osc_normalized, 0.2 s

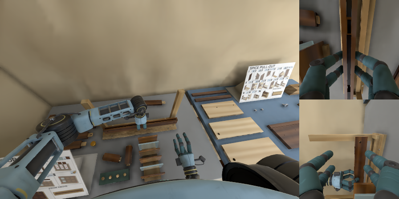R 289 -206 899, 100 -1 0, 0 0 -100, 67, tips 19 -41 131, 19 41 131, -19 42 131, -19 -41 131. L 425 -7 860, 0 -1 -100, 100 -1 0, 15, tips 19 15 130, 19 -16 131, -19 -16 131, -19 16 130. Base. Camera 128 -12 1467, 63 -10 -77, -16 -99 0

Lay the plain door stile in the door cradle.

[0.000, 0.000, 0.000, 0.000, 0.000, 0.000, -0.19, 0.000, 0.000, 0.000, 0.000, 0.000, 0.000, 0.000, 0.000, 0.000, 0.000, 0.000, 0.000, 0.051, 0.036, -0.050, 0.006, 0.001, 0.012, 0.99, 0.000, 0.000, 0.000, 0.000, 0.000, 0.000, 0.000, 0.000, 0.000, 0.000, 0.000, 0.000, 0.000, 0.000, 0.000]
